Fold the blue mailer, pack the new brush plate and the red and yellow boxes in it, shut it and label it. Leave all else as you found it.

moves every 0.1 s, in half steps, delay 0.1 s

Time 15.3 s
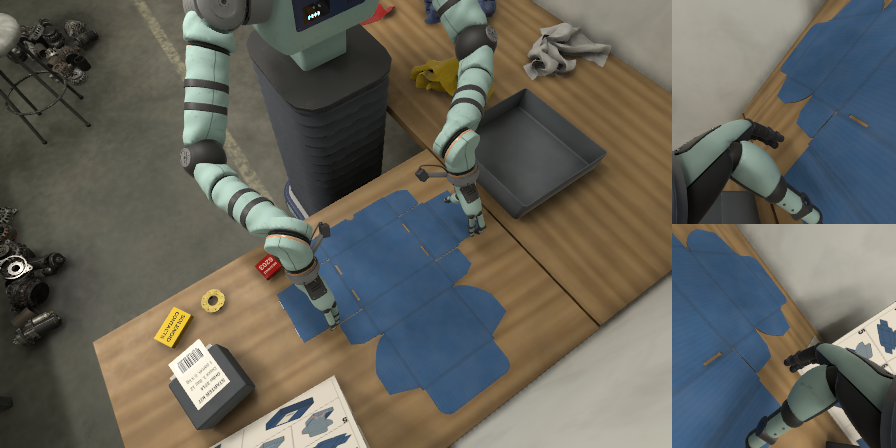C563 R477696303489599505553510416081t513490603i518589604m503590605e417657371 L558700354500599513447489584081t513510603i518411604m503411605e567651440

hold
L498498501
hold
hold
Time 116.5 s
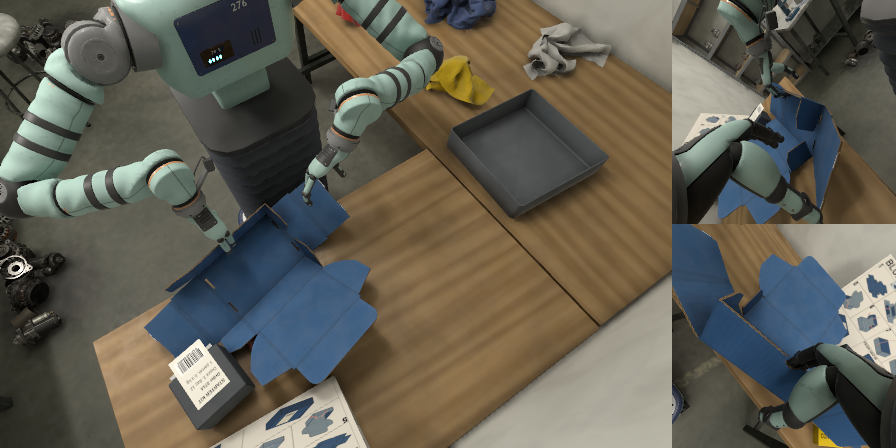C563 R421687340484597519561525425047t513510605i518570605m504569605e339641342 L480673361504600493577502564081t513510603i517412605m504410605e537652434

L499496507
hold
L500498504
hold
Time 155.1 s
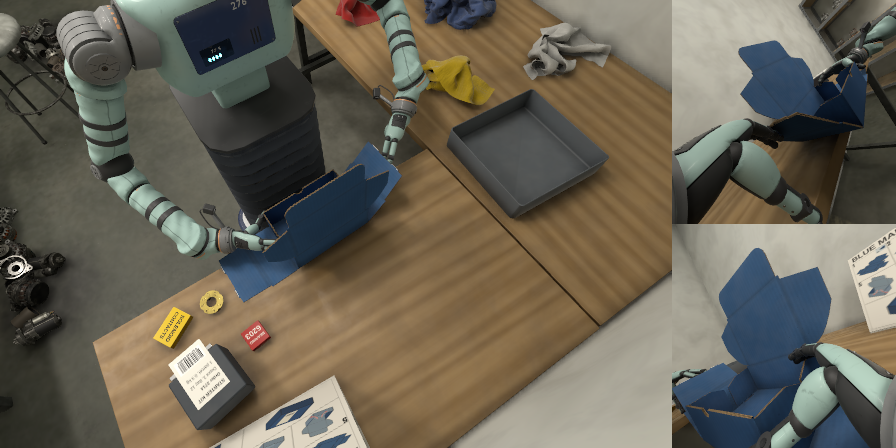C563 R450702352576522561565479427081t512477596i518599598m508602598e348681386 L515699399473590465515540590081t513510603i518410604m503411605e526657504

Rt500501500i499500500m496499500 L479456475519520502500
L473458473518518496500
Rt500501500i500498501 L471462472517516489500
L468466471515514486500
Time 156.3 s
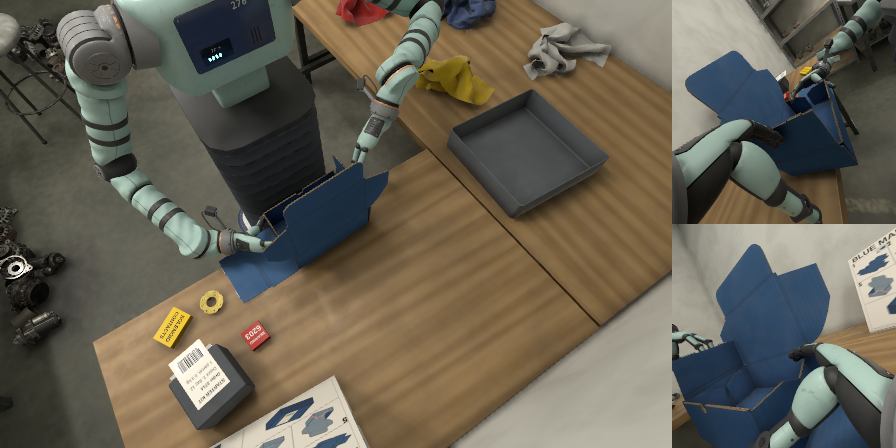C563 R451703352576522561565477427081t513477596i520601598m511603597e350681386 L499685385486599491543514589081t513508603i517415605m503412605e542654475

Rm488497502 L460520459477514502500t500496501i501501500m500503500e462554485
Rm487496502 L471526463474514506500t500494501i501500500m500501500
Rm486496502 L485534465474514511500t500488502i500504501m500503501
Rt499501500m486495502 L493538468474514511500t501477501i500512501m500507501
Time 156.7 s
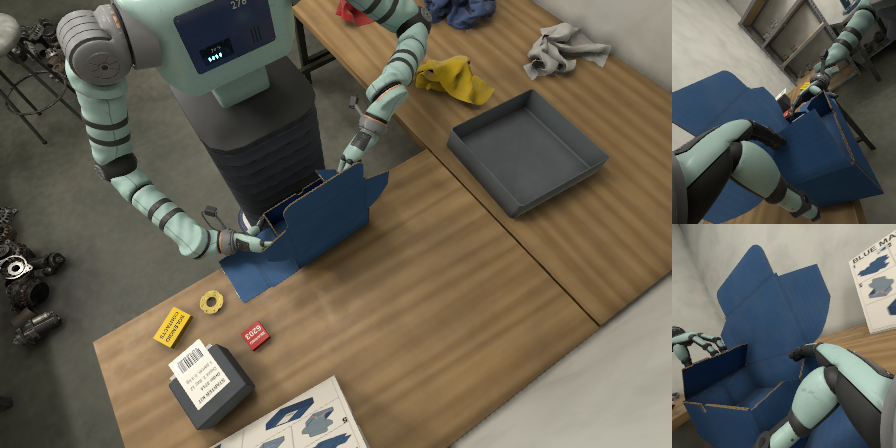C563 R451703351576523560564477427081t513477596i519601597m510604597e350681387 L492690377480595475551532580074t513503605i518419606m503415605e534664474

Rm485495502 L496534469476512510500t501467498i499520500m500511500
Rt499501500m485494502 L499520480486506507500m500509500
Rm485493502 L500508491t500517498i500490498m500497499
Rm485492503 Lt501525498i501482498m500494500
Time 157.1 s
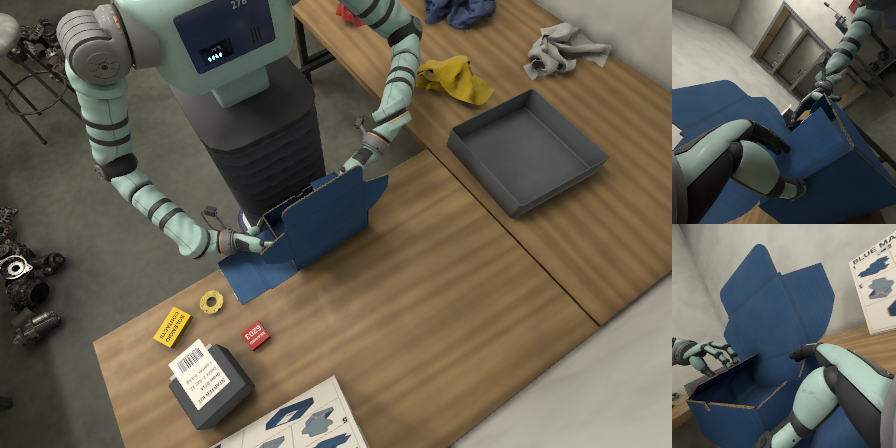C563 R451703351576523560564476427081t512478596i518601597m508605596e350681386 L491695372472589463554546570040t512483606i517434607m503425606e531667473

Rm485491503 Lt501527497i501480497
Rm486491503 Lt500510498i501488497
Rm485491503 L501498497t500499500i501496499
Rt500498499i500501499m485491502 L501500497501502497500t500494501i500506501m500503500
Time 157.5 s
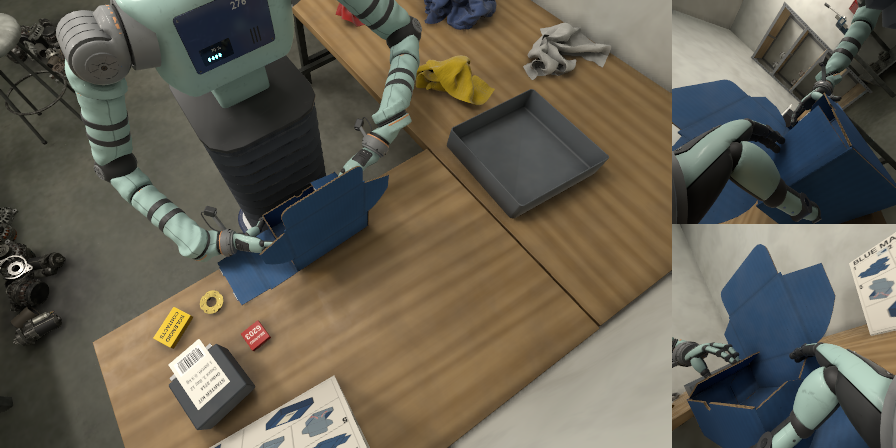C563 R451703351576523560564476427081t512478596i518601597m508604597e350681386 L491696371472589463554546570078t513507604i518413604m503419605e531667473

R502506499 L497506490497508495500t500496501i500506502m500501500
R502502499t501497499i500502499m484492502 L492514484492512493500t500489501i499510502m500503500
R501500497t501498499m484493502 L493516486491512491500t501478500i499516501m500507500
R499500498t502497498i500502498m485494500 L497512490492512488500t501474500i500517501m500508500
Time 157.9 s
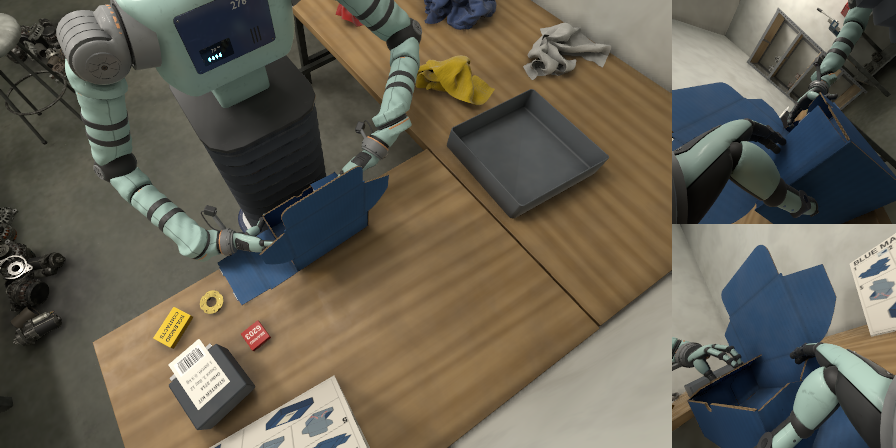C563 R451702351576523560564476427081t511475595i518603596m504602597e349681386 L489698370473588461560547565064t513498605i517421606m503422605e530668471

R500498500m486495500 L500512491497512484500t501478499i500515500m500508500
R500498500m488497499 L498514492499512480500t500487499i500507500m500502500
R502500499t501499499i500501499m491498500 L498516492500510478500t500493499i500505499m500503500
Ri500501499m493500499 L498516492499508476500t500501499i500501499m501500500
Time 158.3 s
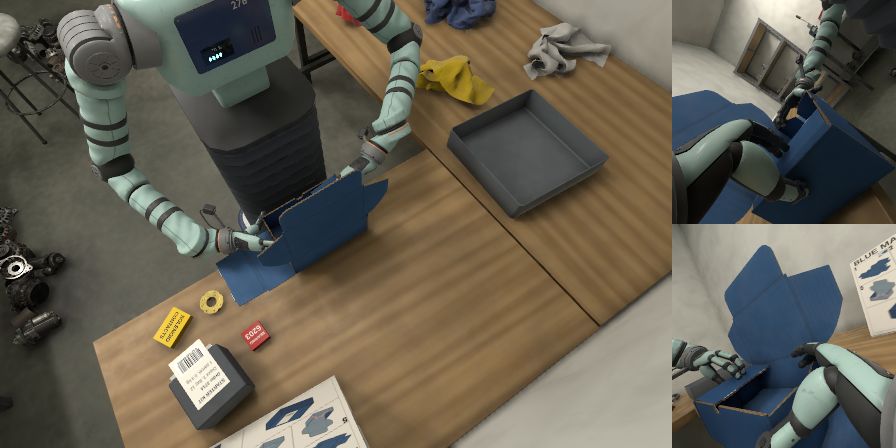C563 R451701351576523561565477427081t512473593i518604594m497602596e348680386 L490700369481590461571540558044t513487605i517430606m503429605e532667467

R501502497t502499499i500501499m494500499 L496516493498506479500t499502500i501500500m500499500
R501500497505500502500t502499499i500502499m495501499 L498514496498504479500t500495499i501505499m500505499
Rm496501499 L500510500498500477500
Rt501499499m497502498 L500510500496496478500m500505500
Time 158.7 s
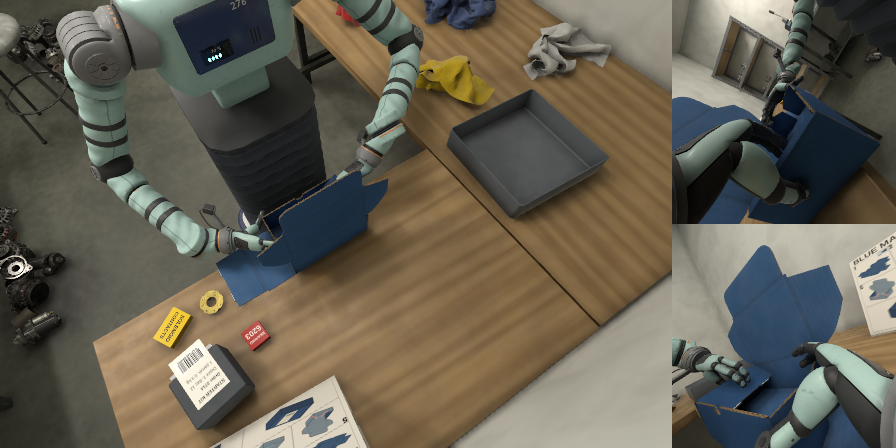C563 R451700351576523561565478427081t513471592i518606593m496604595e348680386 L490703368495592460579528554043t513487605i518432605m503432605e531668466

R500498500m498503498 L501510502494496478500t500494499i500505500m500503500
Rt500499499i500501499m499503498 L500508504492496479500t500494499m500503500
Rm500503498 L500508504492496479500t501494499i500505500m500503500
R501496497m501502498 L502508504494496478500t501494500i500505500m500503500
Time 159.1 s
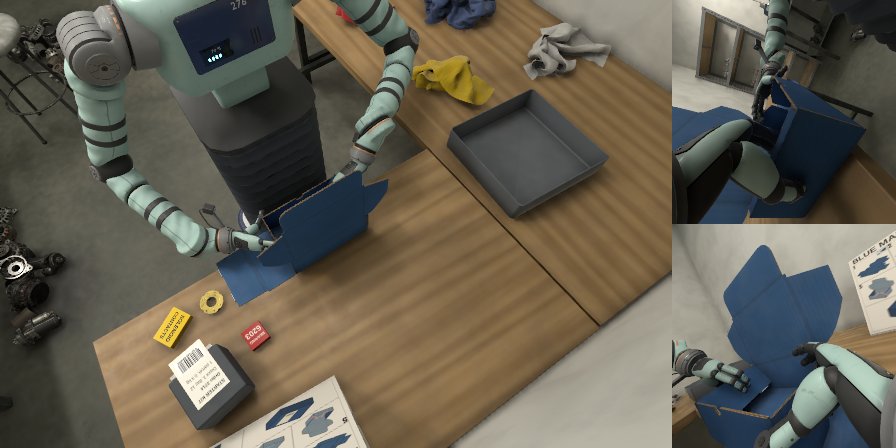C563 R451700351576522561565479427081t513470591i518607592m496607593e348680385 L491705368511589455581518556034t512483604i518436605m503437605e527671469

Rm502502499 L503506505496496478500t502493499i500506499m500503500
Rt500501500m503501500 L503504505496498478500t501492499i500507499m500504500
Rm505500501 L502506504494498478500t501492499i500507499m500504500
R499498503 L500508504495500480500t501492498i500507499m500504499
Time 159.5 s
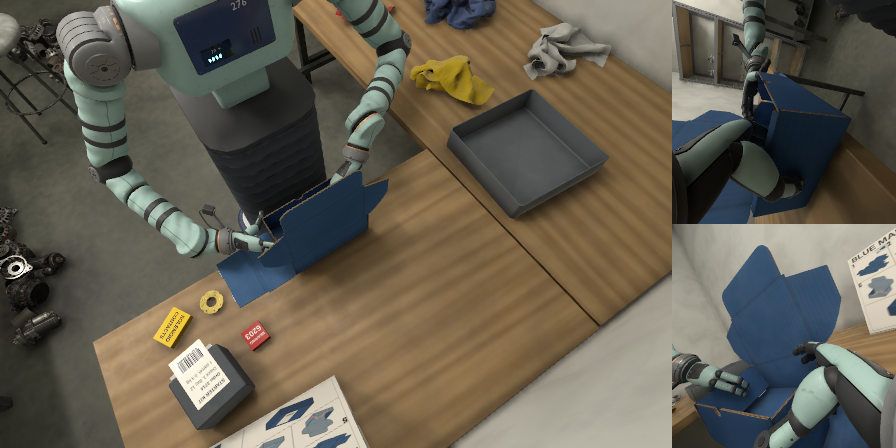C563 R451700351576522561565480427081t513470590i518608592m499609592e348680385 L492707369527584452582506557024t513478603i518441604m504441605e523674471

Rt500501501m503499501 L500510504497500484500t501490498i500507499m500504499
L500510504497500488500t502490498i500507499m500504499
L502508504496500497500t502490498i500506499m500504500
Rt499501501 L504506503t503489497i500506499m500504500
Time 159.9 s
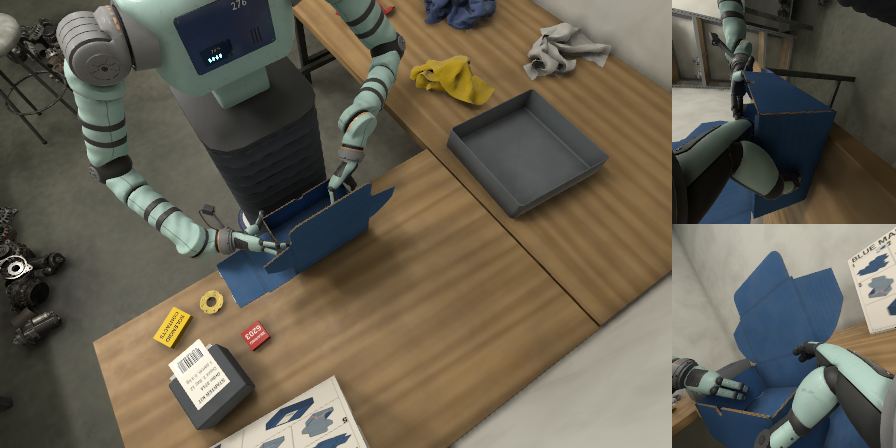C563 R451700351576522561565480427081t513471591i518608592m503608593e348680385 L492709370535579449582500557014t512473603i518447604m504446604e520675472

L507504505495500504500t503488496i499507498m500504499
L507502505495500509500t503487496i499509498m500504499
L507502505494498510500t503487496i500511497m500505498
L505502506494498510500t504487496i500511497m500506498
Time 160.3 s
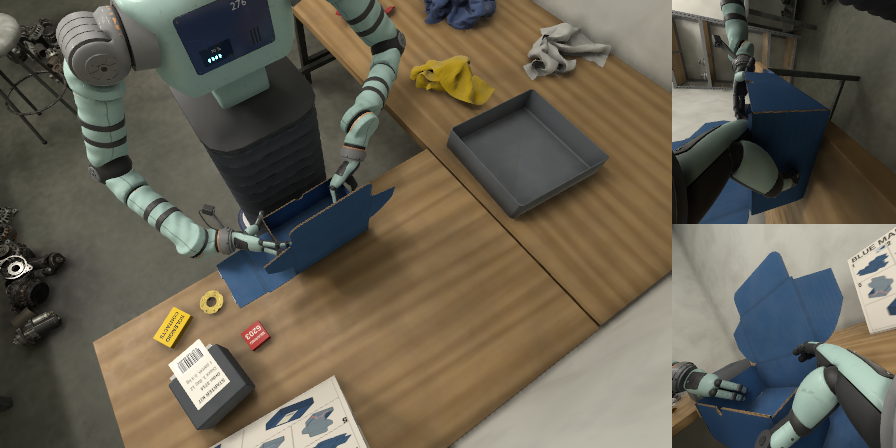C563 R451700351576522561565480427081t513471591i518608592m503608593e348680385 L493709370531579447582505556009t512469602i517448604m503447604e522674475

Rt500499500 L504502505494500510500t504486495i500511496m500507497e503498514
L504500503492500511500t504486494i499511496m500507497
L502498504492500511500t504484494m501507497
L502496504494502510500t505483493i500510496m501507497
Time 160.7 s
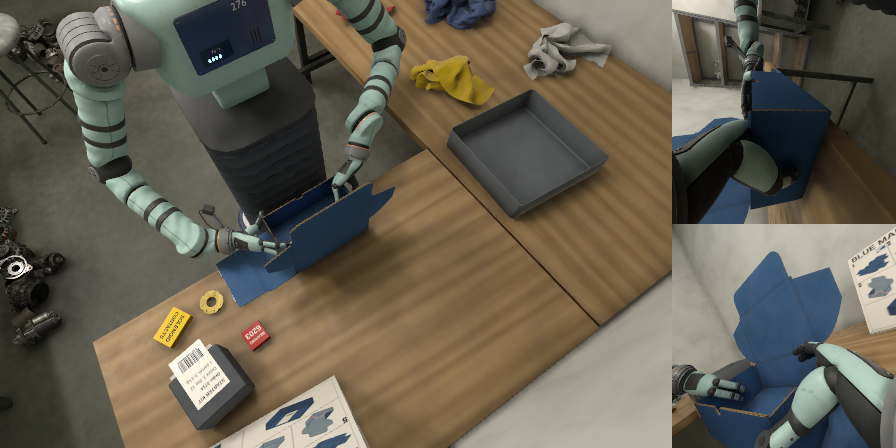C563 R451700351576522561565480427081t513471591i518608592m504608593e348680385 L494709371526578443581514557005t512468602i517452603m503450603e522674477

Lt505481492i500511496m500508497
Rt499501500 Lt505480491i500511496m500509497
Lt505481492
Lt506479491i499511495m501509496
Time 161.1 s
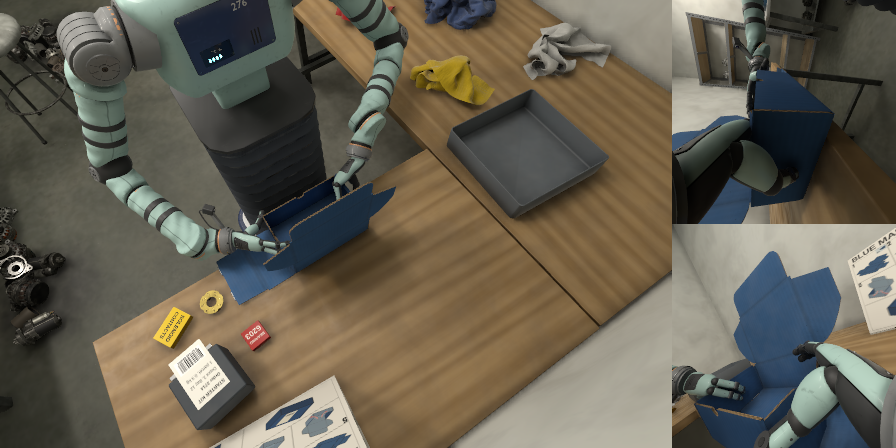C563 R451700351576522561565480427081t512471591i518608592m504608593e348680385 L494709371524578442581517556004t512468603i518453604m504451604e523673478

Rt500501500 Lt506477489i499513494m500510495
Lt506474488i499515494m500512495
Lm500512494
Lt506479491i500511495m501510495
Rt501500501 Lt507476488i501513494m501511494
R499498503 Lt508473486i501515493m501512493
L500498500t507476488i500513494m501511494
Lt507473486i499515493m501513493
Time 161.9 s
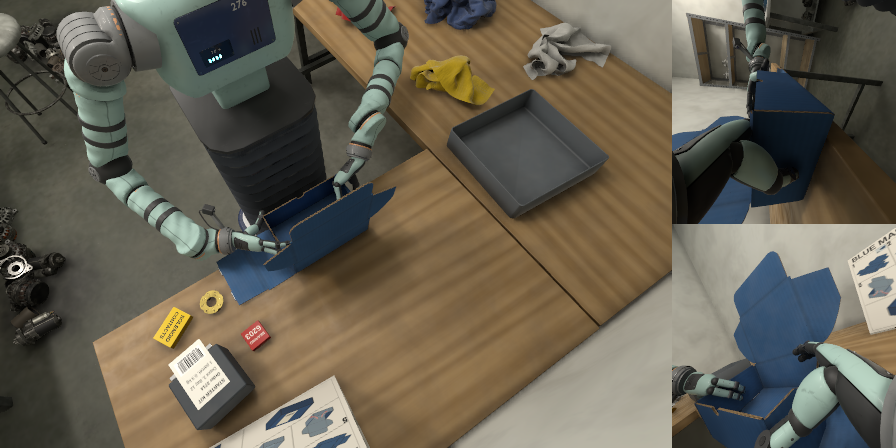C563 R451700351576522561565480427081t513471592i518608592m504608593e347680385 L494709371523578442581518556004t512468603i518453604m503451604e523673478

L500498500498500501500t507470483i498517491m501514492
hold
Lt508470483
Li498516492
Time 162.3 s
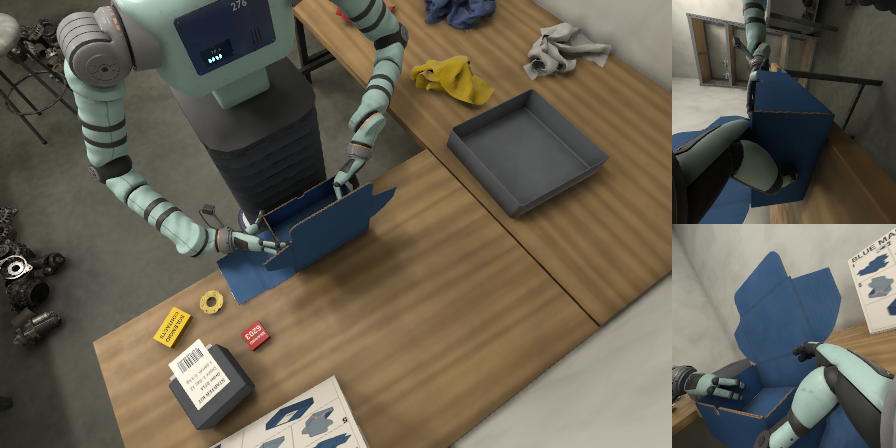C563 R451700351576522561565480427081t513471592i518608592m504608593e347680385 L494709371523578442581518556003t512469603i519454604m500452604e523673477

L496498502502500495500t508476488i498512494m504512493
L492500502507500488500t507480492i498509496m504511494
L492504502507500488500t507484493i499507497m503510494
R498496501 L496512500506500490500t506486495i499506498m502509495
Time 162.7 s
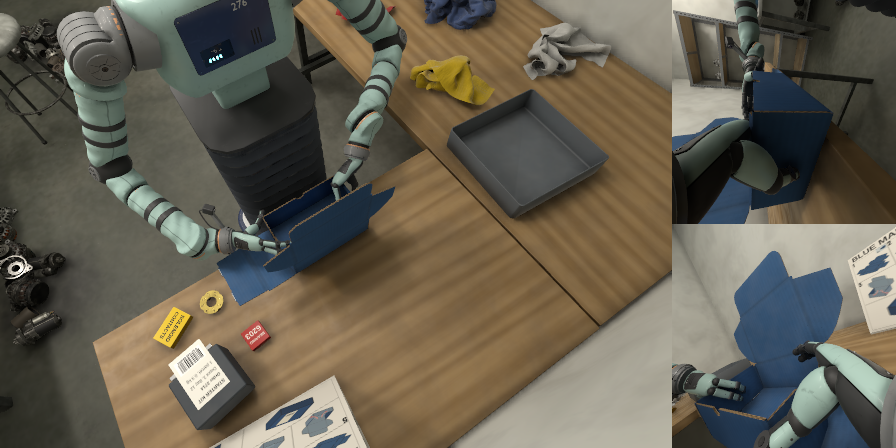C563 R451700351576522561565480427081t513471592i518608592m503608593e347680385 L493709371529578445582510557004t512469603i517453604m503452604e521674476

L496518500505500493500t506488496i500504499m501508496
L496522502504500494500t502487496i500506498m501503500
L498524501505500496500t502487496m500502500
L500524500503500496500t503488496i500505498
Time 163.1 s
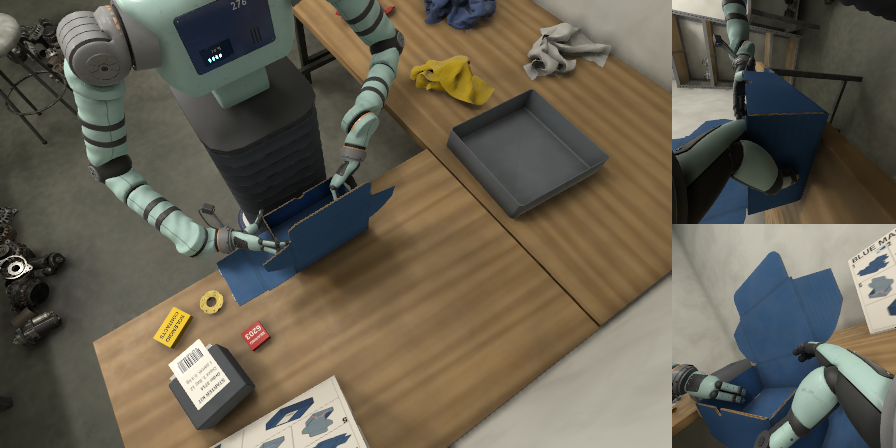C563 R450700351576522561565480427081t513471592i518608592m503608593e347680385 L493710371532579448582504557005t510470604i517453604m504452604e521675474

L500524500499500498500
L503524501493502504500t504489496i500504498
L503522501490502503500
Rt499500500 L504522500493500499500t505489497
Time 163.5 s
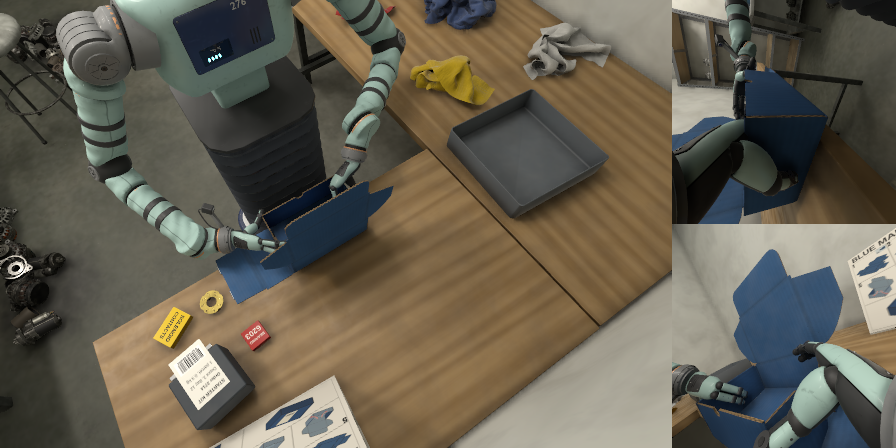C563 R450700351576522561565480427081t514471592i518608592m503608593e347680385 L492711371529580447582507557005t509471603i517454604m504452604e521675475

hold
hold
Rt499500499 L502508499497500499500t504492498i500502499m500501500
L500500500t501498500i500501500
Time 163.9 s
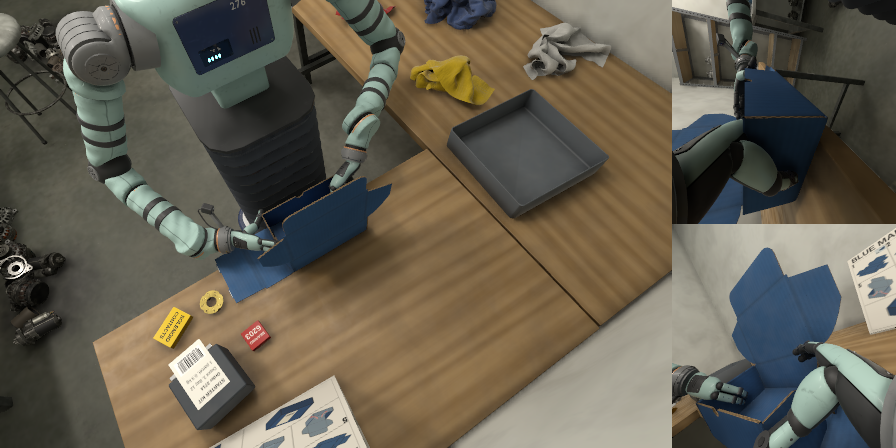C563 R450700351576522561565480427081t513471591i518608592m503608593e347680385 L492711371529581449582507557006t509471604i517453604m504452604e521675474

L500498500496502500500t500501500i500499500m500499500
Lt500501500i500499500
Rt499501501 Lt500501500i500498500m500498500
L499500503497500499500t500502499i500497500m500497500
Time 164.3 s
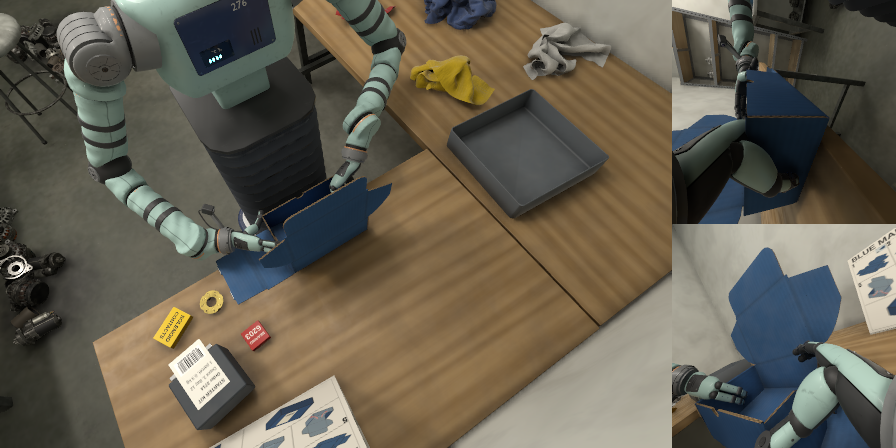C563 R450700351576522561565480427081t512470590i518608592m503608593e347680385 L492711371528580447582508557009t508474604i517452604m504451604e521675475

Rt500502501 Lt500504499i500496500m500496500
hold
Rt500501501 Lm500497500
Rt500501501 Lt502502501i500496501m500496501
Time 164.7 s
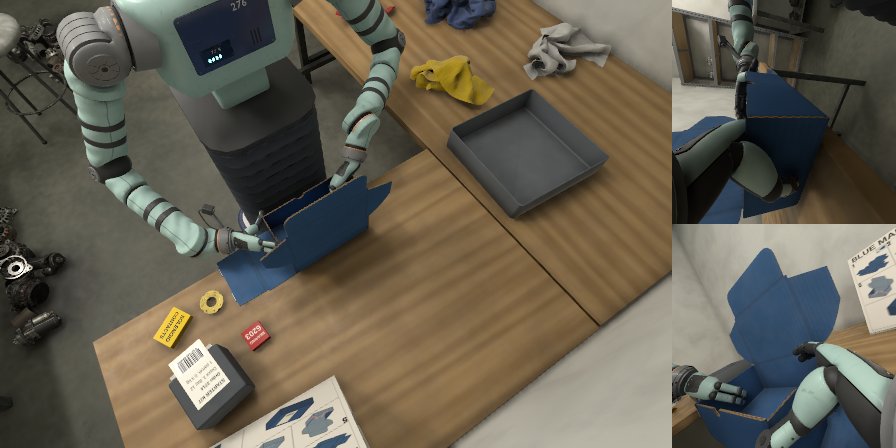C563 R450700351576522561565480427081t512472591i518608592m503608593e347680385 L492711371529580447582508557017t508477603i517448604m504447604e521675475

R496490502 L501490502t503502501i500495501m500495501
R487480502t501499499i500501499m500501499 L501478502t503503501i501494501m500495501
R473482495t501498499 L500470500i501495500
R459486489t501497497i500502498m500502498 L500468500t502502500i500496500m500497500
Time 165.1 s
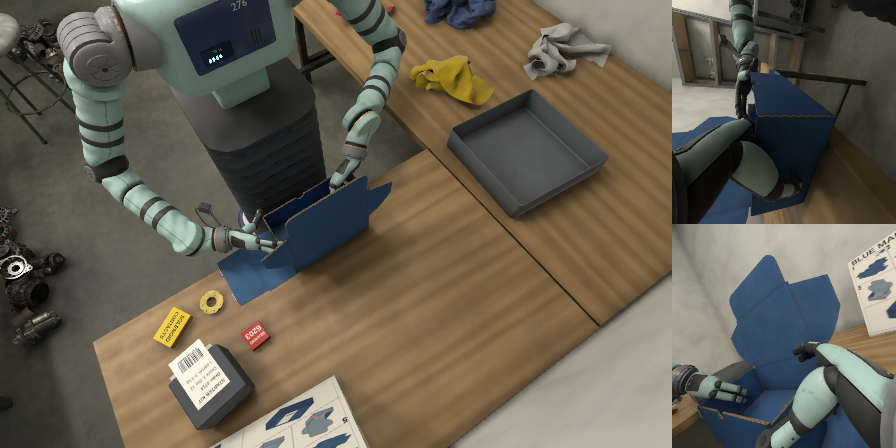C563 R448697350576522561565480427081t513471591i518608591m503609592e344679385 L492707371529580447582508557025t511480604i518442605m504442605e522674475

R450486484 L498462501t501503500i500497500m500497500e504498498
R450484484 L498454501i500497501
R469490491 L497452499t500504500i500496500m500496500
R490496498 L494456496i500497500m500497500
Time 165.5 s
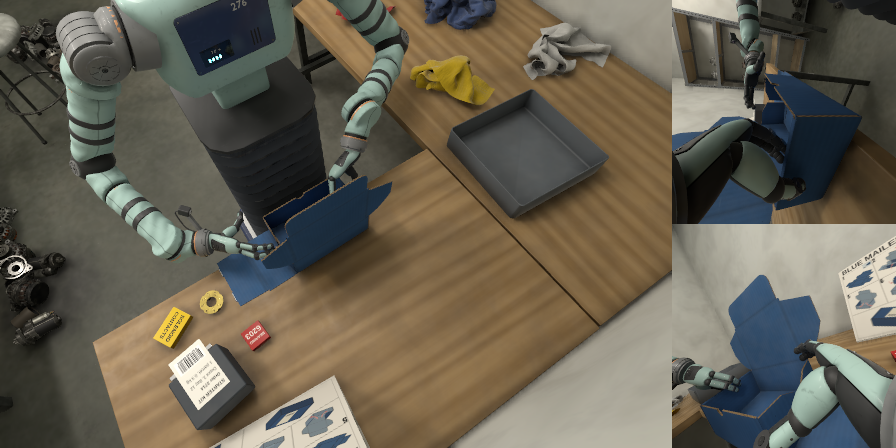C563 R438695347576522561565480427081t513469589i518610590m503610591e338676385 L492698371529580447582508557032t512483604i518438605m503438605e524673473

L491464495t501505500i500495500m500495500
L491470495
L494482496
hold
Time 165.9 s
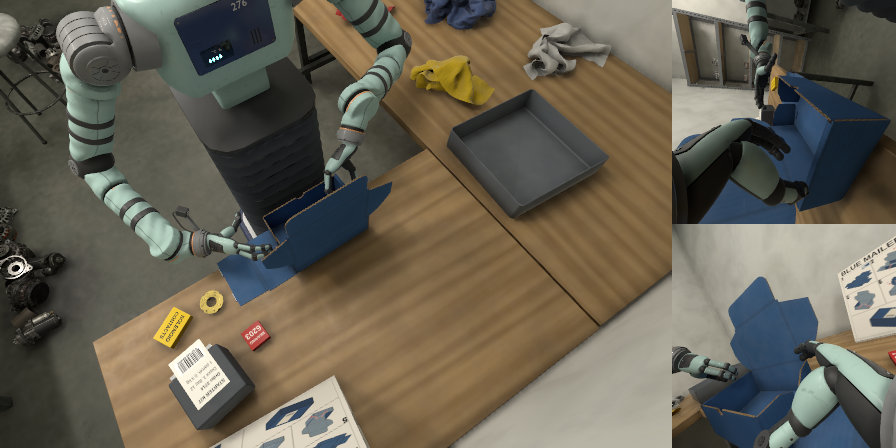C563 R438695347576522561565480427081t513469589i518610590m503610591e338676386 L490692369529580447582508557041t513487604i518434605m503434605e525673470

hold
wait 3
L500496504
hold
L499498503
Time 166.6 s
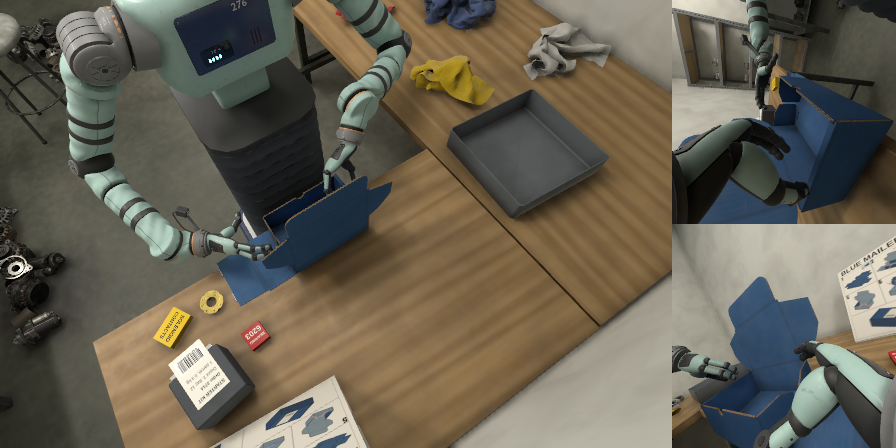C563 R438695347576522561565480427081t513469589i518610590m503610591e338676386 L490692370529580447582508557041t513487604i518433605m503433605e525673470

hold
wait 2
Rt499502502i499498503m500499501
Rt500507507i499491508m500494505
Rt500514512i500485512m500490509
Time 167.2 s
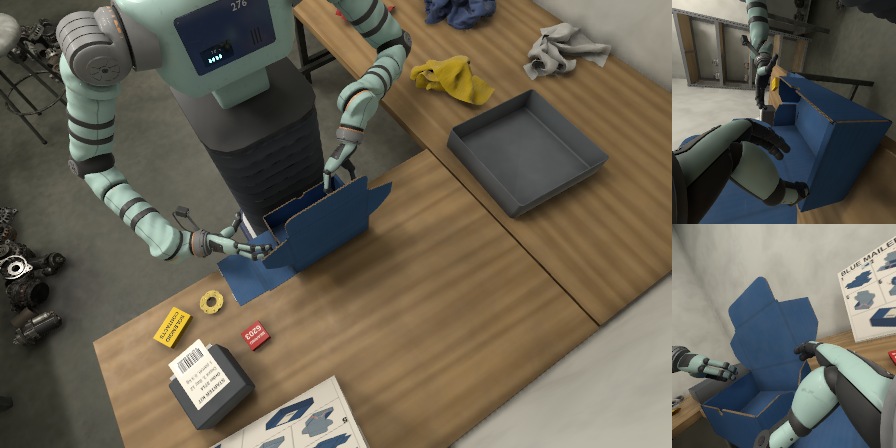C563 R438695347576522561565480427081t513471591i518607593m503609593e338676386 L490692370529580447582508557041t513487604i518433605m503433605e525673470

Rt500517512i500483511m500484512
Rt501514508i500487507m500488508
Rt500508503m500489505
hold
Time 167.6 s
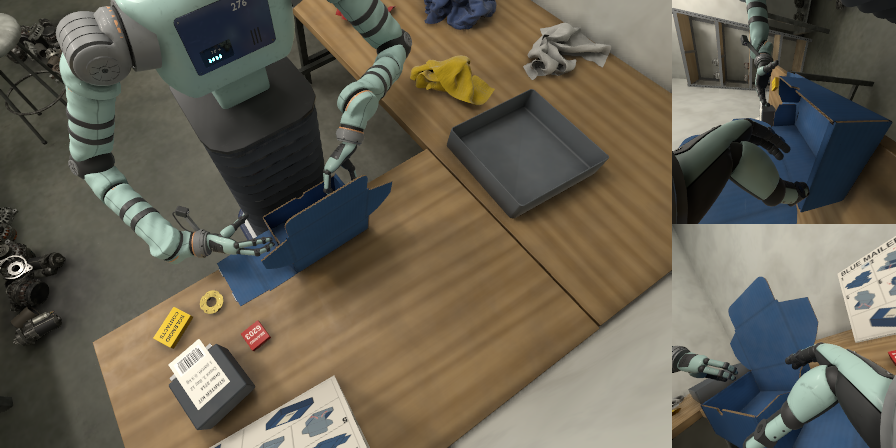C563 R438695347576522561565480427081t514488603i518590604m503593604e338676386 L490692370529580447582508557041t513487604i518433605m503433605e525673470

hold
hold
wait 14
R495498494490492507500 L480498496512502505500t500504500i500497500m500497500
R488502486478486513500 L460502491524506513500t500503500i500498500m500498500
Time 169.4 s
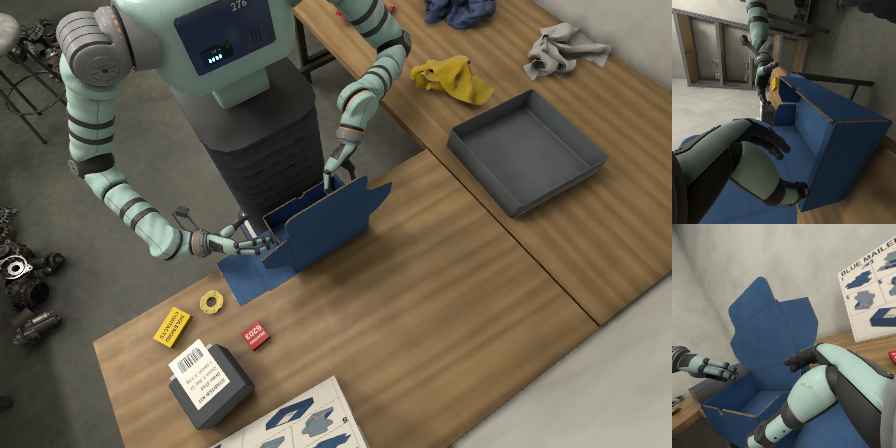C563 R438695347575523562566480427081t513489603i518590604m503590605e338675384 L490692370528581448582508557042t513488604i518433605m503433605e525673468

R487504482474484515500 L455508486527508514500t500506500i500495500m500495500
R489504481474484515500 L461512488529508513500t500502500i500498500m500498500
R490504485473484518500 L465518493529508515500t500506500i500494500m500494500e497496448
R491504487473484518500 L467526496528506515500t500502500i500498500m500498500
